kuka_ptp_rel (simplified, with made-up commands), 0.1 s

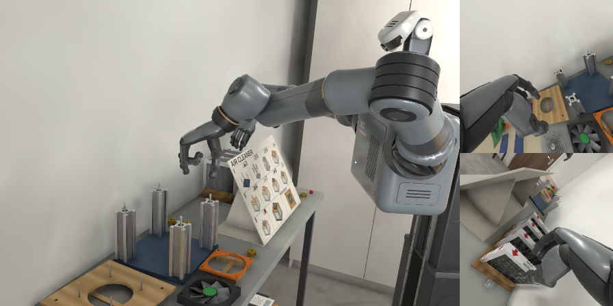R joints 49 81 -61 18 143 -92 -124, 425 -719 186, 24 -11 -97, 42 91 0, 34, tips 17 21 124, 26 72 125, 6 72 125, -15 73 121. L joints 121 78 -112 128 76 -51 70, 559 119 354, 0 -1 -100, -98 20 0, 31, tips 17 -13 124, 26 -79 125, 6 -43 74, -13 -40 67. Torso joints 750. Base. Camera 502 1084 697, -1 -96 -29, -100 0 6

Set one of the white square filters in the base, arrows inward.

R: PTP_REL {A1 -2.67, A2 -1.08, A3 10.75, A4 0.62, A5 -8.59, A6 -0.72, A7 0.97}
R: GRIP(33.7)
L: PTP_REL {A1 0.15, A2 0.11, A3 0.14, A4 0.05, A5 0.25, A6 -0.17, A7 -0.14}
SET_torso({t1 -1.4})
